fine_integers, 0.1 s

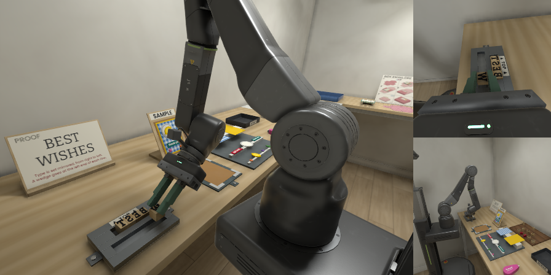R 284 198 56, -15 77 -62, 98 19 0, 24. Base. Camera -80 370 380, 71 -60 -37, -64 -77 4
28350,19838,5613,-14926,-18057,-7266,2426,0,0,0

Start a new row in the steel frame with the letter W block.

28358,19794,5168,-14929,-18050,-7255,1826,3,2,-3
